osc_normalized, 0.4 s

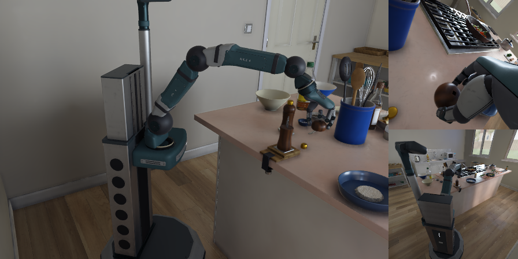R 702 -84 140, 2 7 -100, 97 -25 1, 30, tips 15 15 124, 15 77 125, 7 44 64. Base. Camera 457 -1208 578, -18 90 -41, 98 20 2

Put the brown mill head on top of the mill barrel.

[-0.484, 0.062, 0.256, 0.000, 0.000, 0.000, 0.68, 0.000, 0.000, 0.000, 0.000, 0.000, 0.000, 0.000, 0.006, -0.003, 0.000, 0.000, 0.000]
